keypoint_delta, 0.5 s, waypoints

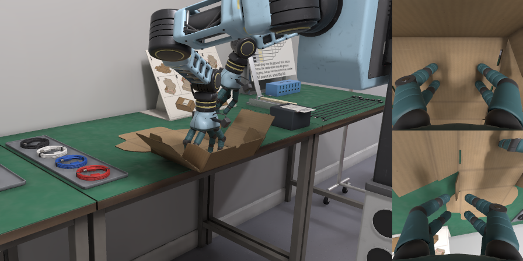R 83 310 1380, -31 94 12, -71 -15 -69, 25, tips 19 -21 131, 19 20 131, -19 20 131, -19 -20 131. L 36 409 1188, 1 100 -1, -72 0 -69, 70, tips 19 43 131, 19 -43 131, -19 -43 131, -19 43 131. Base. Camera 426, 1 27 96, 100 -3 0

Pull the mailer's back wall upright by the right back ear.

R481508511497497510491496504t500500500i500500500m500500500r500500500 L497509501500500494506499500t500500500i500500500m500506501r500489501 B500500500
